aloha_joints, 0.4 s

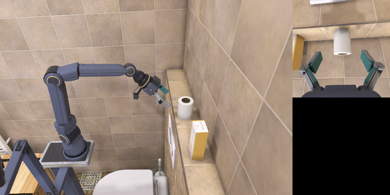R joints 27 1 38 97 -16 38 21, 599 51 108, 72 -3 -69, 4 100 0, 96. Camera 525 -668 657, -3 80 -60, 100 0 -5
[0.478, 0.016, 0.662, 1.693, -0.276, 0.661, 0.372, 1.00]

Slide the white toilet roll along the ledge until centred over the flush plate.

done
